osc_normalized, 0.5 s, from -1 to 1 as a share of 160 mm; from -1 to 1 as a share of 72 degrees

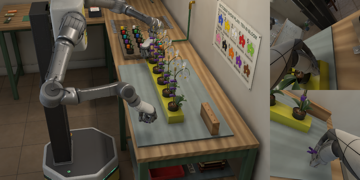R 390 -541 69, -3 11 -99, 97 -25 -6, 0, tips 18 42 122, 19 65 123, 7 49 68, -11 46 60. L 527 148 64, 11 -17 -98, 87 50 1, 0, tips 19 -46 120, 20 -55 121, 7 -49 67, -11 -47 60. Base. Camera 133 -1901 1163, 12 83 -54, 99 -16 -2

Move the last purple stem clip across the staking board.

[0.256, 0.294, -0.128, -0.065, 0.002, -0.412, 1.00, 0.000, 0.000, 0.000, 0.000, 0.000, 0.000, 0.000, 0.000, 0.000, 0.000, 0.000, 0.000, 0.000, 0.000, 0.000, 0.000, 0.000, 0.000, 1.00, 0.000, 0.000, 0.000, 0.000, 0.000, 0.000, 0.000, 0.000, 0.000, 0.000, 0.000, 0.000, 0.000, 0.000, 0.000]
